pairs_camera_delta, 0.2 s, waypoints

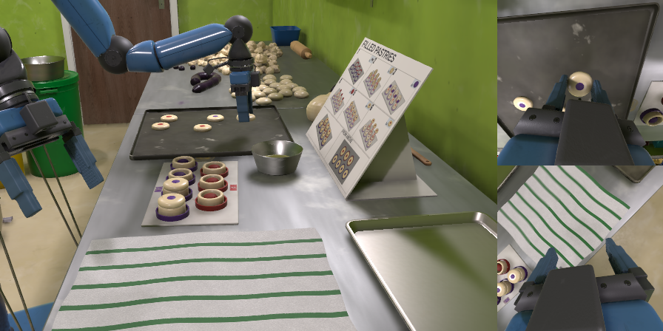R -249 34 697, 49 87 2, -53 32 -79, 94. L -8 -138 1406, 9 93 35, -17 36 -92, 48. Base. Camera 456, -1 -93 -37

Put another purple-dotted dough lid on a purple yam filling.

R: position x=+0 y=+0 z=+0 | L: position x=-19 y=+3 z=-42 rotation rx=-0.1 ry=+0.0 rz=+0.2 grip=-1 | base forward=+0 left=+0 turn_left=+0.0
